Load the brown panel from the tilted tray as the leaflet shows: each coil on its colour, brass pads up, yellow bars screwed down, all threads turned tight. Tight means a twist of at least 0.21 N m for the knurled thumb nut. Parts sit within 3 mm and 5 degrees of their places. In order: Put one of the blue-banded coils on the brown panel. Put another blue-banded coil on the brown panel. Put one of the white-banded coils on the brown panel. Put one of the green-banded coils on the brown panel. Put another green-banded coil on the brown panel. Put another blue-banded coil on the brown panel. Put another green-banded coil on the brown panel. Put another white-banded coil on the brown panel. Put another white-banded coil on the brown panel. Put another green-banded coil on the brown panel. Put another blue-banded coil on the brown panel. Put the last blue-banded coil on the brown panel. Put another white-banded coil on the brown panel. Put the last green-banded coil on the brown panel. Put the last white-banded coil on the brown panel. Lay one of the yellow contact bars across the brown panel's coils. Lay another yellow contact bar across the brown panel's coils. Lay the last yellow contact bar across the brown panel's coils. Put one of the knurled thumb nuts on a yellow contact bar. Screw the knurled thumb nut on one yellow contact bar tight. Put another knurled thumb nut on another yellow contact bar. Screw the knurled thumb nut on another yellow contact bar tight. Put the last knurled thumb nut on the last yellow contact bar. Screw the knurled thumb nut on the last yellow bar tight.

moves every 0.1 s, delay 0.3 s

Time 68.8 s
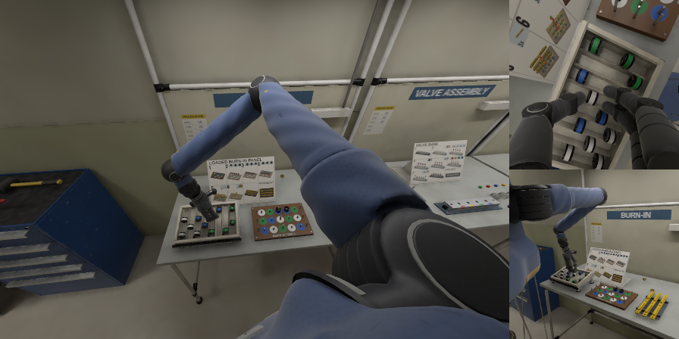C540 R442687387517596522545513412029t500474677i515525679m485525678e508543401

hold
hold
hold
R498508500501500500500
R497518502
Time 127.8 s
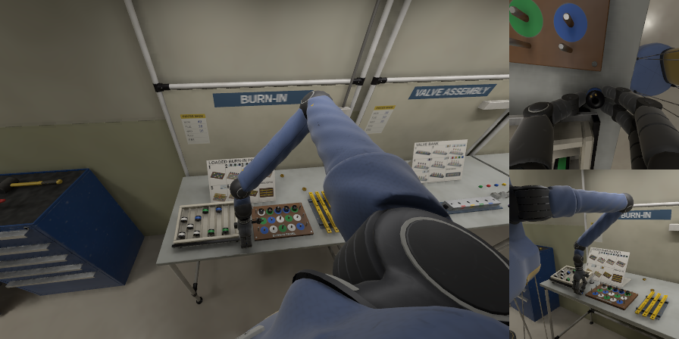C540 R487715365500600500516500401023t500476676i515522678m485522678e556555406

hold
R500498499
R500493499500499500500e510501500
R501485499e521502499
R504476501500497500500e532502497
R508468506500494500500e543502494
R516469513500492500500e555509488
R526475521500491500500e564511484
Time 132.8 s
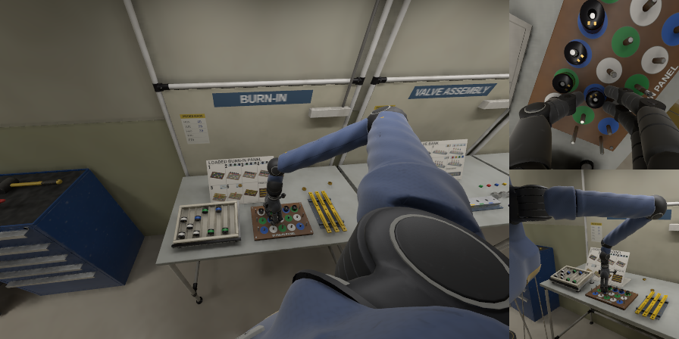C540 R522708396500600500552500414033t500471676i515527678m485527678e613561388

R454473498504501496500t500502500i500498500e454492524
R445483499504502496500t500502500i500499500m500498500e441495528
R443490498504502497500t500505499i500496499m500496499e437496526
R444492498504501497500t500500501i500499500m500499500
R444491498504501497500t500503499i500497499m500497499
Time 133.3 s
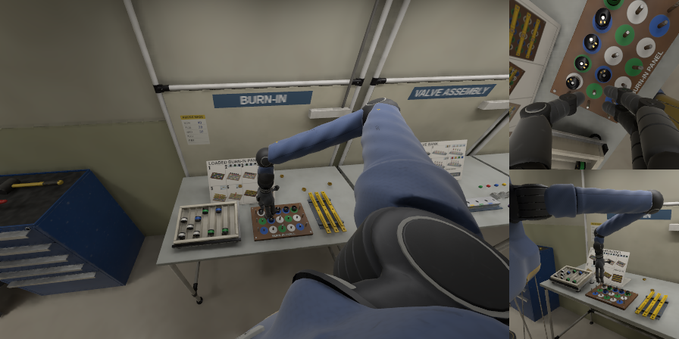C540 R506693396504600506550503414030t500473676i515525678m485525678e595556397

R444491497504502497500t500498501i500501501m500502501
R444492496504501497500
R443492497504501497500i500502501e431497508
R444492498504501497500e432496504
R444493498504502497500e434497500
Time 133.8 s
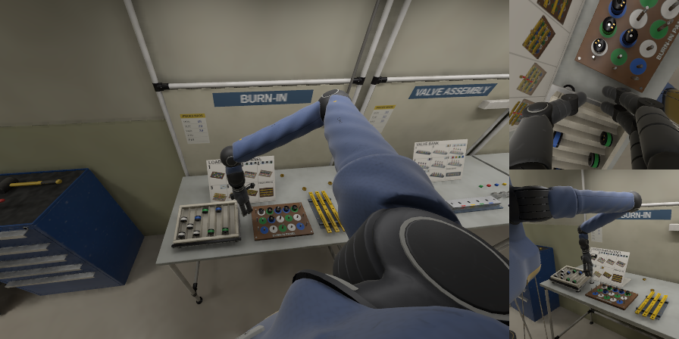C540 R477687395509599513548507412026t500475676i515523678m485523678e559554406

R445493497504502498500
R445492497505501498500
R448492498505501498500
R458494498503501498500e449491490
R472496498502501499500e459483490
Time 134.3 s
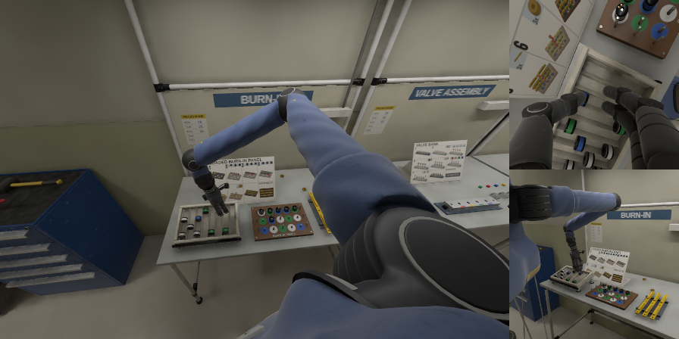C540 R448685395515597519546510412028t500474677i515524678m485525678e524553405

R486498498502500500500e475484493
R495500499e490489497
R501503499e494495498
Re495494498
R499500498
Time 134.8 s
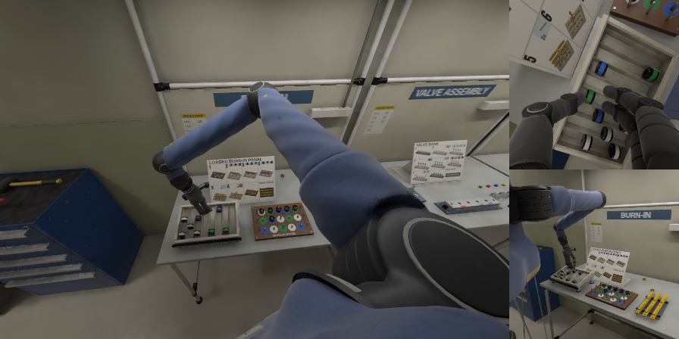C540 R432683394518596523545513412028t500474677i515524678m485525678e506546401

R499500498
hold
hold
hold
R499505500
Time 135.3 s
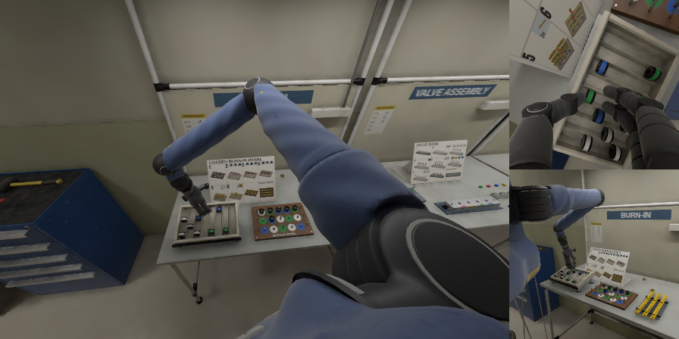C540 R432684394517596523545513412028t500474677i515524678m485525678e504543400

R497513501
R497515501
R499513501
R500508500
R501504498
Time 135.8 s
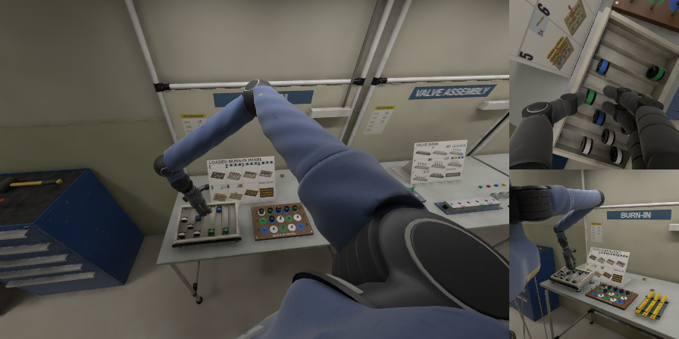C540 R431688395517596523545513412028t500474677i515524678m485525678e503547400

R500501495
R501501493
R500500492
R500500492
R500500492
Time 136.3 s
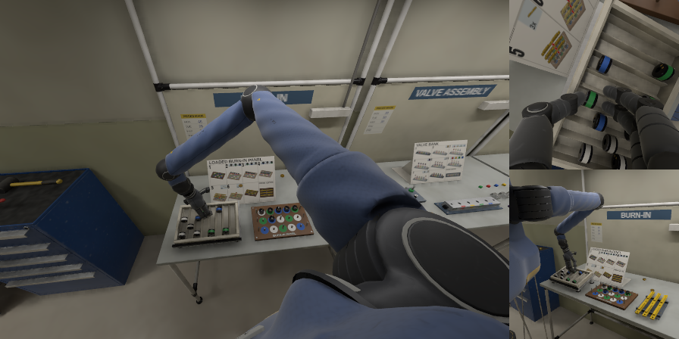C540 R431692395517596523545513412028t500474677i515524678m485525678e502549400

R501500492
R501500494
R500499496
R499497498
R499496500
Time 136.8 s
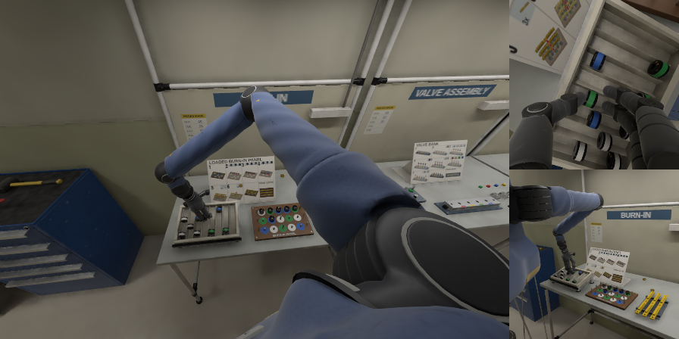C540 R432693391517596523545513412028t500474677i515524678m485525678e502550400

R499496501
R499497500
hold
hold
R499503501
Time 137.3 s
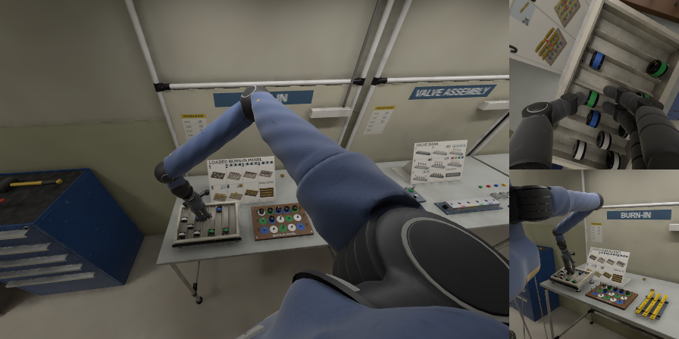C540 R431692392517596523545513412028t500474677i515524678m485525678e502549400

R499508502t500504500i500495500m500495500
R500509502t500505500m500494500
R499507501t500505500i500495500m500494500
Rt500505500i500495500m500495500
Rt500503499i500498499m500497499
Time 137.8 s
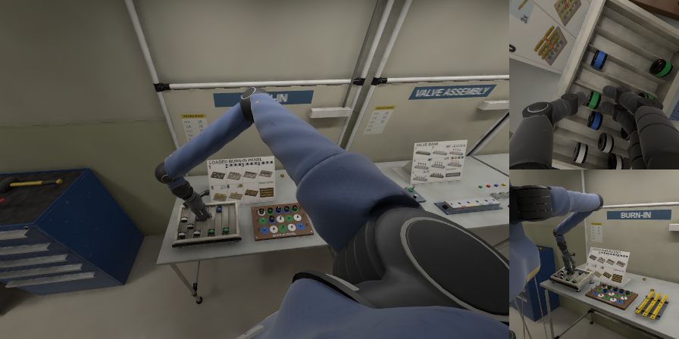C540 R431695393517596523545513412022t500477677i515521678m485521678e501552400

Rt500506497i500496498m500495497
Rt500509496i500494497m500492496
Rt500508497i500495498
Rm500490497
R500497498e497498499
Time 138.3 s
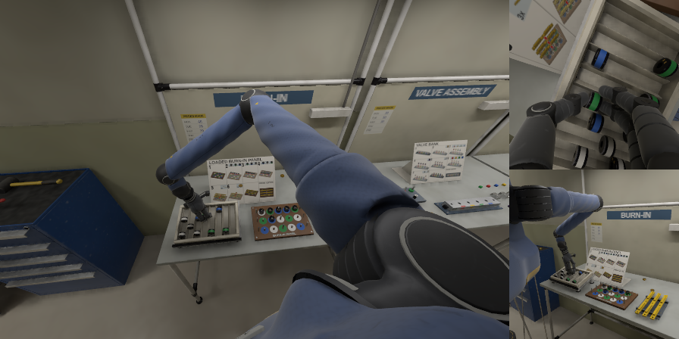C540 R431696393517596523545513412014t500481676i515515676m485520678e501552400

R500489496
R501478494i500499500
R508469492495501501500
R517465490490503502500
R533475491486504503500
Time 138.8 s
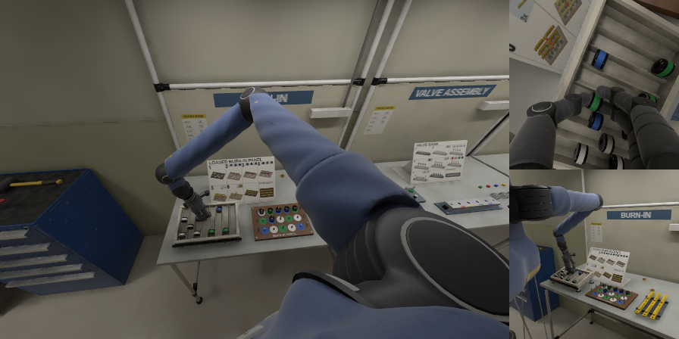C540 R431692392517596523545513412012t500482675i515512675m485520678e502549400

R546489492483504503500
R553499493481504503500e573507510
R553504493481505503500e572511506
R552506493482505503500e572514503
R553507493482504503500e569515499
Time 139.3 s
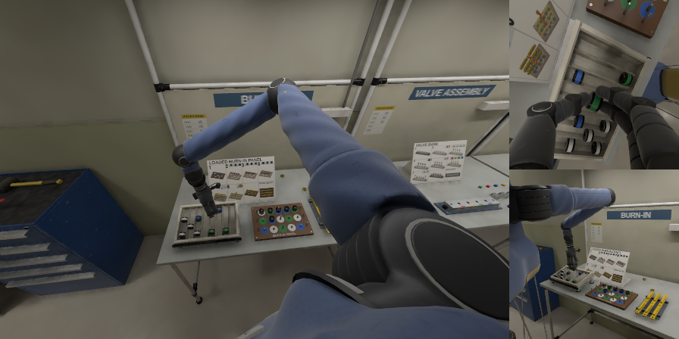C540 R449683387513599498540493409012t500482675i515511675m485520678e532545406

R553507493482504504500e566514495
R553510493482505504500
R548519494482505504500
R542530495482504503500
R527535498484504503500
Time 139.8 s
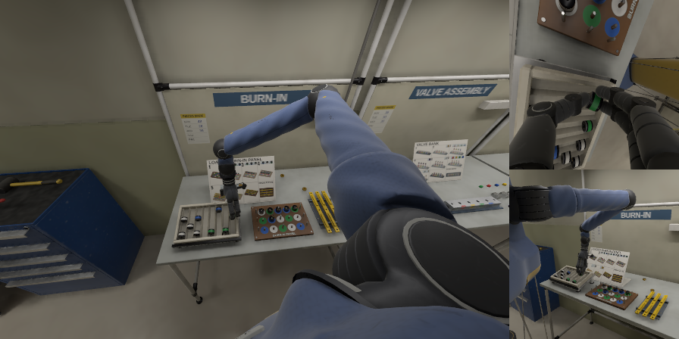C540 R476687384505594466534466412012t500482675i515511675m485520678e567552404

R513536499486504503500
R505528499490503502500
R502517499495501501500e491513501
R500508499498501501500e492505502
R500504498499501500500e494504501
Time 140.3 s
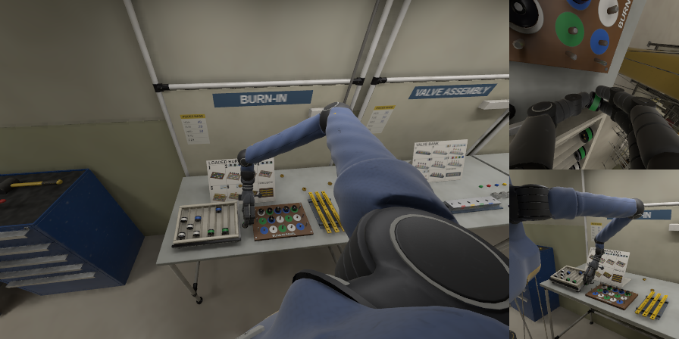C540 R489704382498581441531444423012t500482675i515511675m485520678e574566402

hold
R500499499500500500500
hold
hold
R500508497503500501500
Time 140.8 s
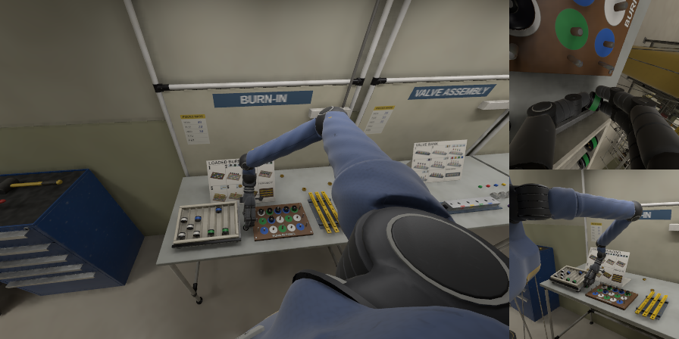C540 R489707382497579439530442424012t500482675i515511675m485520678e573568403

R500516496504500502500
R500515497503501502500m500489496
R499509499t500505499m500491497
R500504499501500500500t500502500m500497499
Rt500499500i500501500m500501500
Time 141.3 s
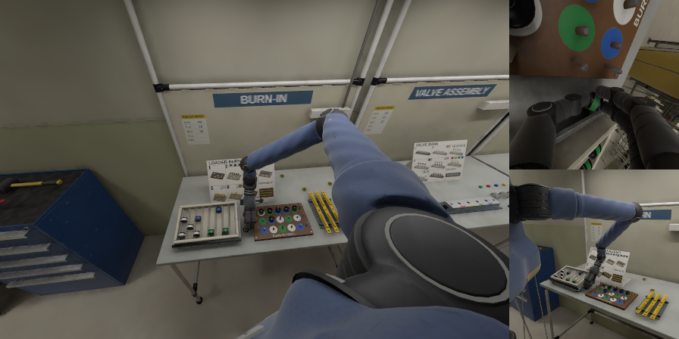C540 R489713382495581442531446422012t500482675i515511675m485520678e574571402

Rt500497500i500502500m500502500
Ri500503500
hold
R500498500t500495500i500504500m500502499
R500497506502500500500t500494500
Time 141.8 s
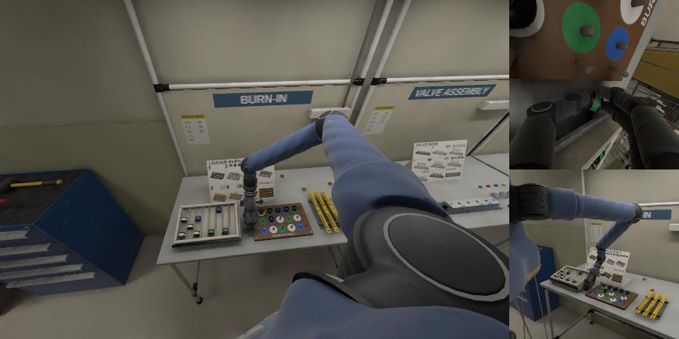C540 R489714382495581442531446422015t500481675i515513675m485523678e573571402

R501495512505500499500t500493501i500504501m500503500
R500494509511500499500t500491501i500508501m500503500
R499493502517500498500t500492501i500510502m500504500
R497494496519500498500t500495501i500510502m500504500
R496496493520500498500t500497500i500509501m500505500
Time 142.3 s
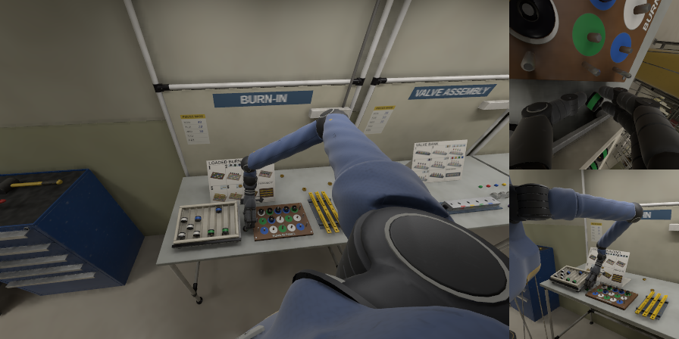C540 R489713386496586449531452418026t500473676i515519676m485526678e575569402

R497500491520500498500t500497500i500507500m500505500e499493501
R496502492520500498500i500505500e494495502
R495504493520500498500e491502502
R496505494518500498500e489506502
R498503495512500499500e491503502
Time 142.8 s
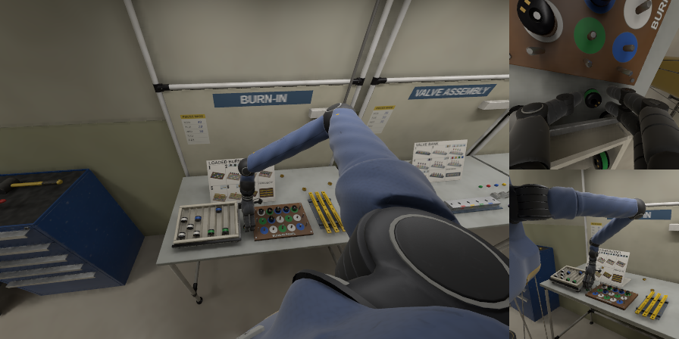C540 R487712385498598482529484406043t500466676i515532678m485532678e577564402

R499500497e496500501
Re499500500
hold
hold
hold
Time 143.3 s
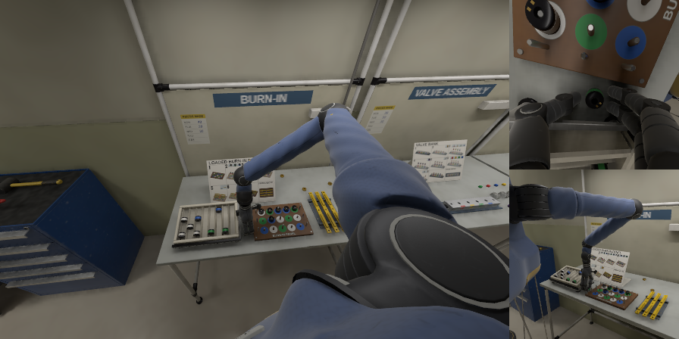C540 R486714384499600500529500404044t500466676i515533678m485533678e573565403

R498500499t500508500i500493500m500492500
R497502499t500511500i500489500m500489500
R498501499t500511500i500489500m500489500
Rt500501500i500499500m500499500
Rt500504499i500498499m500497499
Rt500507497i500495498m500495498
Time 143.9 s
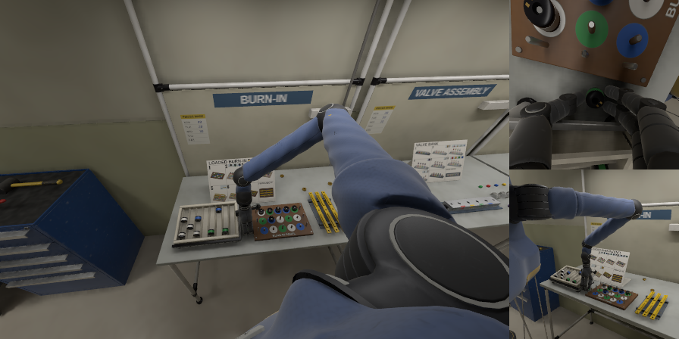C540 R486715384500600500529500404026t500475676i515524678m485524678e572565403

Rt500509497i500493498m500493498
Ri500493498m500493498
R500497499
R500488499500499500500
R502477499
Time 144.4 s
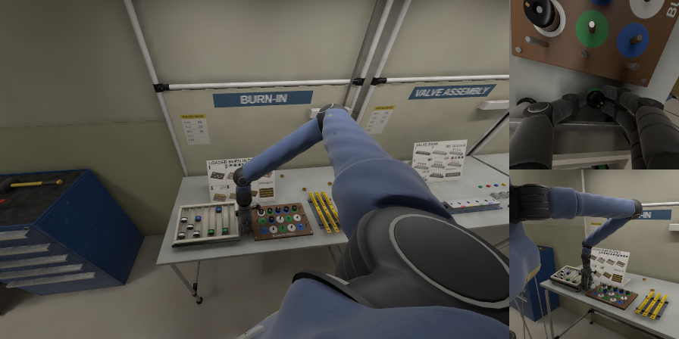C540 R486715384500600500529500404024t500477676i515523677m485523677e572565403

R510467500500497500500
R520463503500496499500
R534470506500496499500
R545481509500495500500e551487483
R552489511500495500500
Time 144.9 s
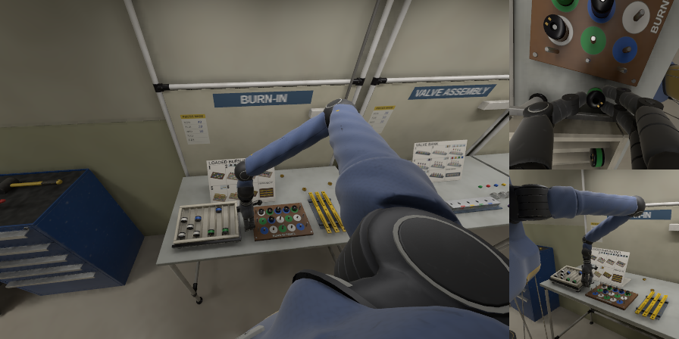C540 R490703385500600500533500406024t500477676i515523677m485523677e581559401

R553492511499495500500
R553494511499495499500e560509470
R553494511500495499500e556509468
R553494511501495499500e551502468
R552495511501495500500e547501466
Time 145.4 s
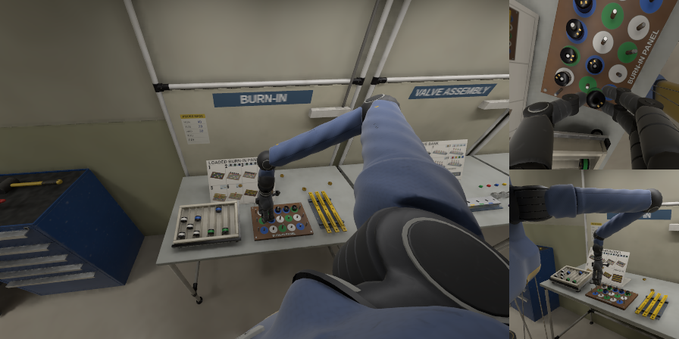C540 R516697391499600499542500409023t500477676i515523677m485523677e611556389

R550499510500496500500e543502467
R547505509500496500500
R532512506500496499500
R516516503
R504512500501499499500e499506500
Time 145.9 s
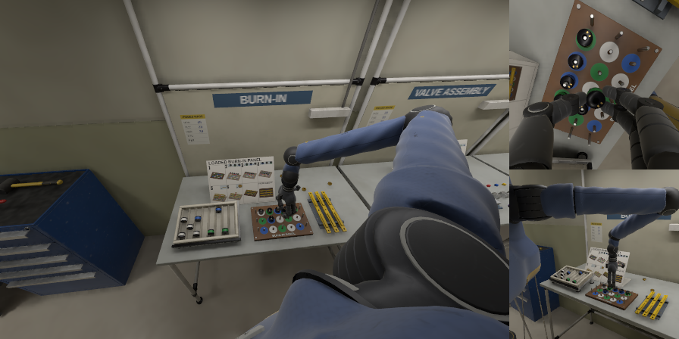C540 R544697398499600499550500413023t500477676i515523677m485523677e635558372

R500506499e501505499
R499502498
R500500499
R500500498
R500500498
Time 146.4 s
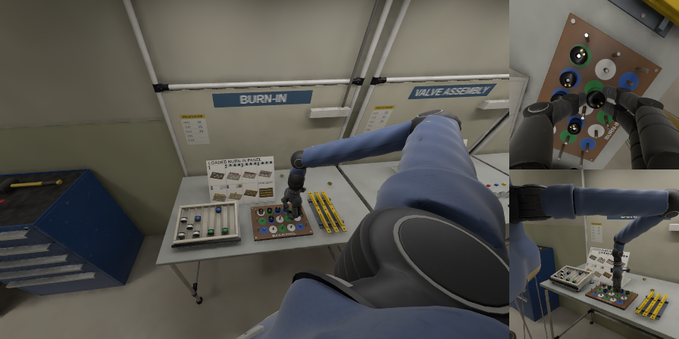C540 R548703399500600500552500414023t500477676i515523677m485523677e636560371

hold
hold
hold
hold
R499501499
R498505499
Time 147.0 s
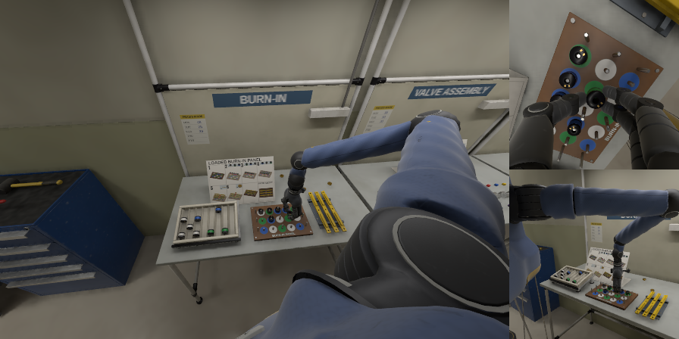C540 R548703399500600500552500414023t500477676i515523677m485523677e636560371

R498509499
R498512499
R499512499
R500510499
R500506498
R500503498
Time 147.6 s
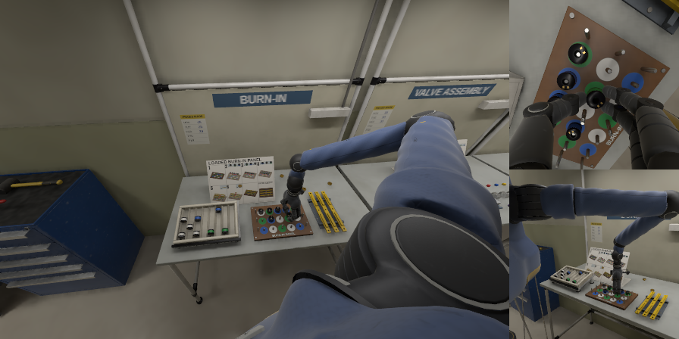C540 R547708399500600500552500414023t500477676i515523677m485523677e633561374

hold
hold
hold
Rt500506499i500495499m500495499
Rt500502500i500498500m500498500
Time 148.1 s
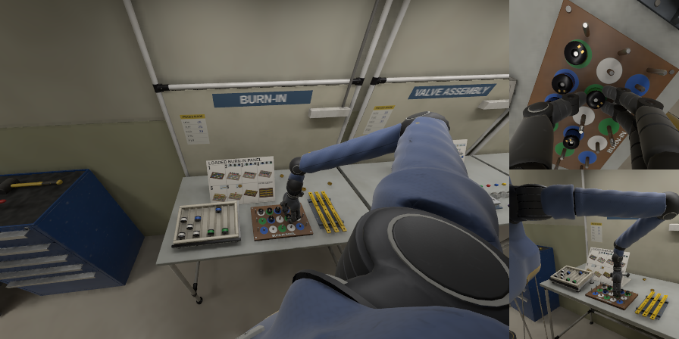C540 R547711399500600500551500414023t500477676i515523677m485523677e633562374

Rt500499500i500501500m500501500
R499499499t500498500i500502500m500502500
Rt500498500i500503500m500503500
hold
hold
Rt500498500m500501500
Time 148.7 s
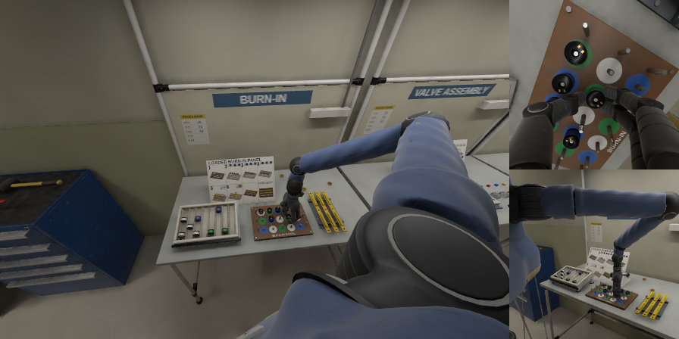C540 R547712399500600500551500414027t500475676i515525678m485524678e632562374

R500497498i500501500m500501500
R500488498t500498500m500501500
R498478498m500501500
R489469497501500498500t500499500
R478466495502501496500t500502500i500498500m500498500
R462473492503501495500e469496525
R451484490503501495500e452495536
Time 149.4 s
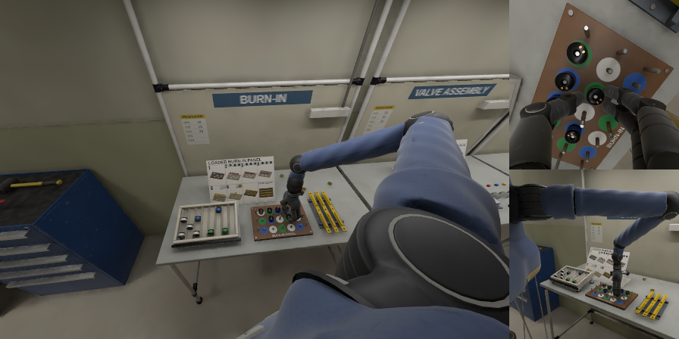C540 R547706399500600500551500414033t500472676i515527678m485527678e634560373

R445491489502501494500t500502500i500498500m500498500e440499541
R445493489503501494500t500499500i500501500m500501500e436500539
R446494488503501494500t500503499i500498499m500497499
R447493488503502495500t500500501i500500501m500500501
R446492488503502495500m500500501
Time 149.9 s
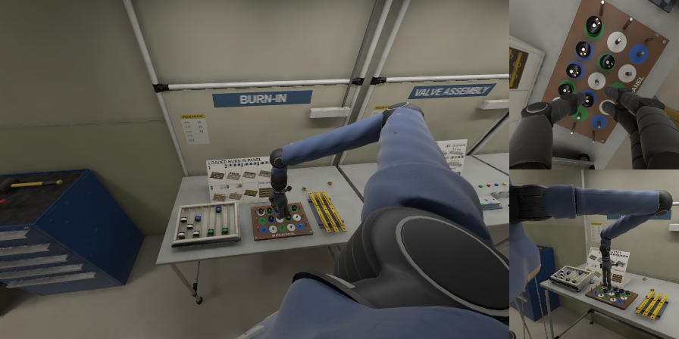C540 R524695395508599505550500413028t500474676i515525678m485525678e608559390

R446492488503501495500t500499501i500500501e426500523
R445493488503501495500e422497519
R446493489503501495500e424501513
R446493488503501495500e427501509
R447493488503501495500
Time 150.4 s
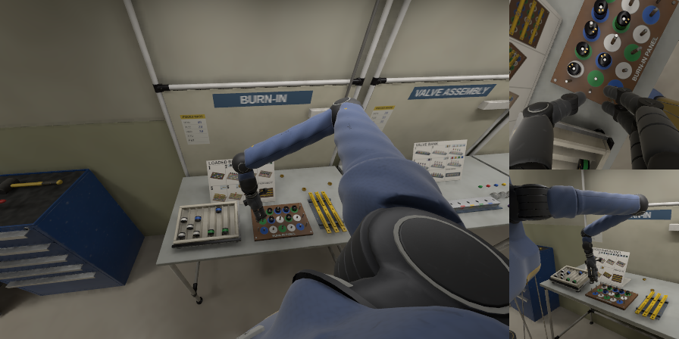C540 R496692389518598511548501412028t500474677i515525678m485525679e569558404

R447493488504501495500
R446492488504501495500e426497496
R446493487503501495500
R445493488503501495500e421483487
R446494488503501495500
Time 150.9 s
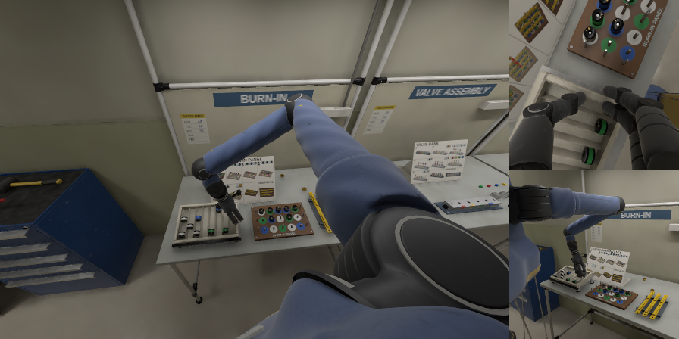C540 R468689383527595516546502411028t500474677i515525678m485525679e529558406

R445492489504501495500e426483478
R447493488503501496500e429484473
R446492489503501496500e431484469
R448495489503501496500e435491466
R451497489504501496500e439495464
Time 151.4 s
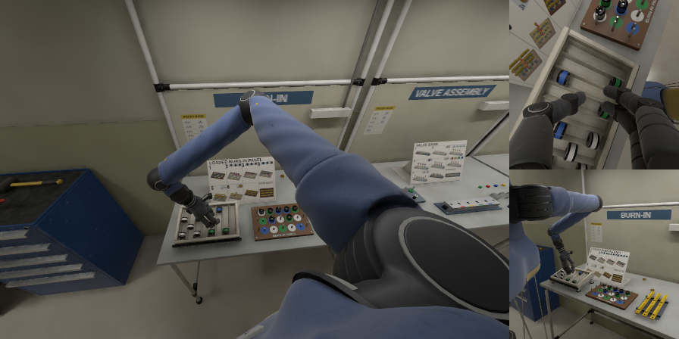C540 R440686378536591521544503410028t500474677i515525678m485525679e488549395

R463502491503501497500e451496468
R477507494502501498500e464496474
R491508497501500499500e479496484
R498505498e489496491
R500501499e493493494
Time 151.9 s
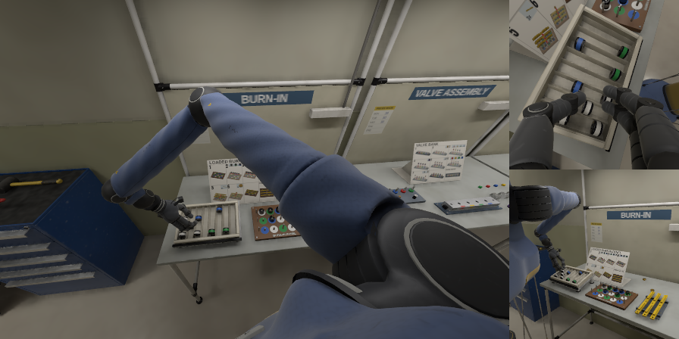C540 R416686374543587524542504409028t500474677i515525678m485525679e460545378

R500502498e493496494
Re492495493
R499500498e493497494
R500499499e498498498
Re499500499
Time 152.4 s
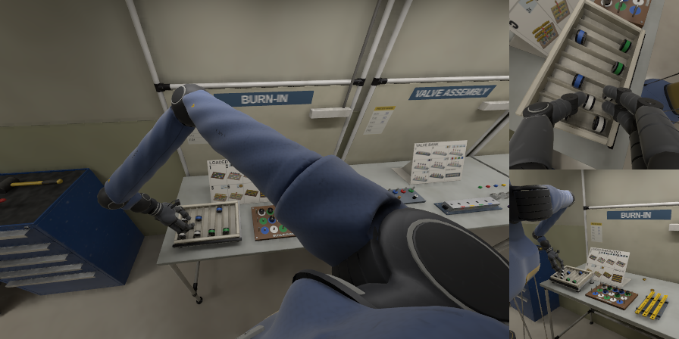C540 R415689373544586525542504409028t500474677i515525678m485525679e454541373

hold
hold
R499509501
R499519504
R499522504
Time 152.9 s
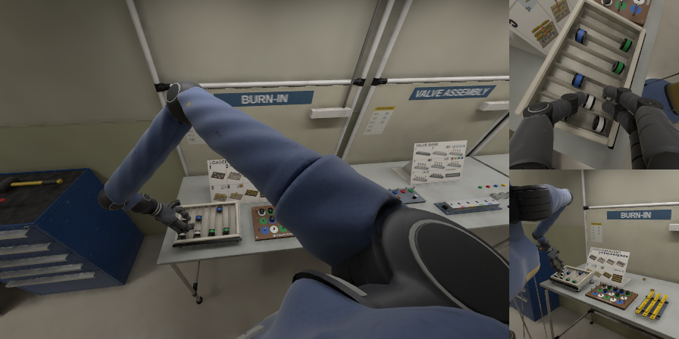C540 R415689374544587525542504409028t500474677i515525678m485525679e454540373

R499518503t500505500i500495500m500494500
R500512502t500506500i500494500
R500507500t500506500i500494500m500493500
R500502499t500503499i500498499m500497499
Rt500505498i500497499m500495498
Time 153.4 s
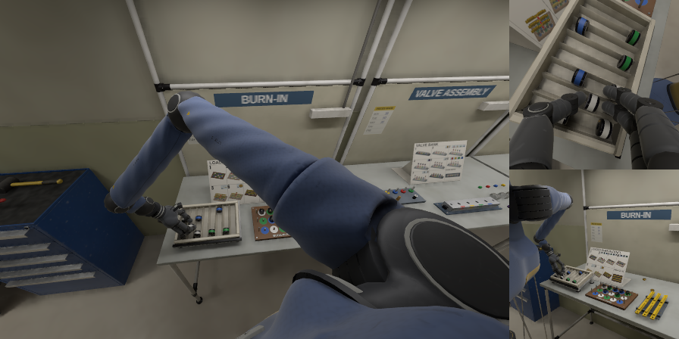C540 R414698376544586524542504409023t500477677i515522679m485522679e453548372

Rt500508497i500495498m500493497
Rt500509497i500494498m500491497
Rt500509497i500494498m500490497
hold
R500497498m500489496
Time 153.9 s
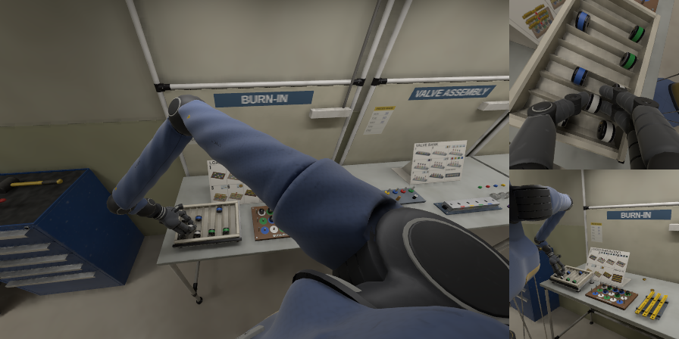C540 R414700376544587525542504409014t500481676i515516677m485520679e453549372

R500488496
R502477494499500500500t500506498i500501500m500490497
R509467493496502503500m500491497
R520464494492504505500e537467525
R533474499490505507500e551469532
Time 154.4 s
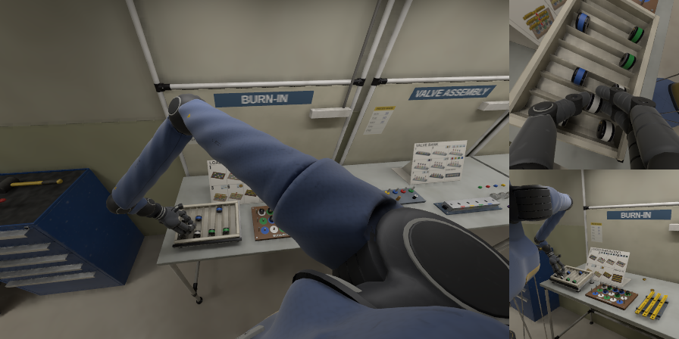C540 R415697375543587525542504410011t500482676i515511676m485520679e454545373

R542487502489506507500m500490497e561482536
R546496504488506507500e568493537
R547500505488506507500
R547501505488506507500
R548502505488506507500
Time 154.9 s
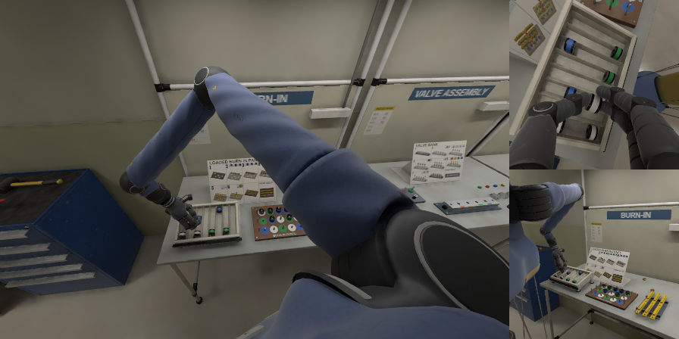C540 R429685375535593508536495407012t500482676i515512676m485520679e482531390

R549502505488506508500e581506523
R550502505488506508500
R549501505488506508500
R550502505488506507500
R551503506488506507500e580512503
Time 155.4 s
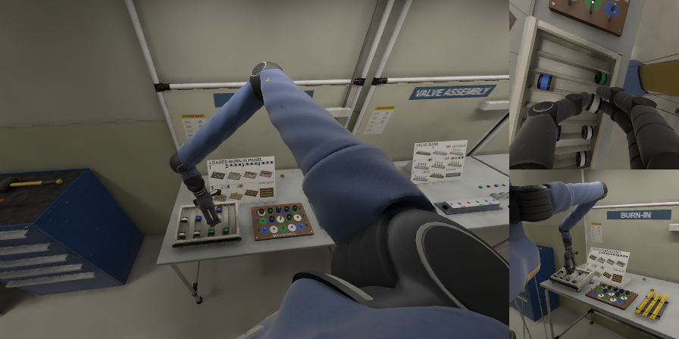C540 R454686377522596485528479406012t500482676i515512676m485520679e523533403

R551508505488507508500e577515498
R549517505487507509500e571521495
R541527504488506508500
R526535503489506508500
R513535501491505506500
